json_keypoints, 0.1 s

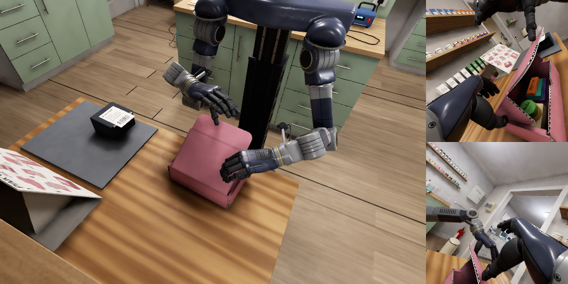R 425 19 1096, 30 73 -62, 23 57 79, 96, tips 14 -12 123, 22 106 124, 4 106 125, -13 107 121, -28 104 102. L 524 103 977, 27 -41 -87, -48 72 -49, 55, tips 15 -11 125, 21 -80 126, 4 -83 125, -13 -84 121, -28 -86 109. Base. Camera 972 226 1609, -62 -28 -73, -44 90 4
{"right": {"points": [388.9, -68.7, 1169.8, 411.3, -14.2, 1050.3, 438.3, 51.9, 1141.8], "thumb": [13.8, -11.9, 123.0], "index": [21.5, 106.4, 124.0], "middle": [4.3, 106.1, 124.9], "ring": [-12.7, 106.8, 121.4], "little": [-28.3, 104.2, 102.3]}, "left": {"points": [491.6, 151.9, 1081.0, 505.9, 129.9, 958.0, 542.4, 75.3, 995.1], "thumb": [15.3, -11.3, 124.7], "index": [21.0, -80.4, 125.5], "middle": [3.9, -83.0, 125.4], "ring": [-12.8, -84.0, 121.4], "little": [-27.8, -85.7, 108.9]}, "base": [0.0, 0.0, 0.000]}

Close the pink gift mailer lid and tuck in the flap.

{"right": {"points": [378.6, -66.5, 1150.6, 400.7, -12.0, 1031.0, 427.8, 54.1, 1122.4], "thumb": [15.0, -13.0, 122.7], "index": [21.6, 106.4, 124.1], "middle": [4.4, 106.2, 124.9], "ring": [-12.6, 106.7, 122.1], "little": [-28.3, 104.4, 102.4]}, "left": {"points": [547.7, 159.3, 1096.3, 549.9, 149.4, 970.7, 581.7, 85.6, 999.9], "thumb": [15.3, -10.7, 124.2], "index": [21.0, -82.2, 125.1], "middle": [3.9, -83.8, 125.4], "ring": [-12.8, -84.2, 121.4], "little": [-27.5, -85.1, 108.9]}}
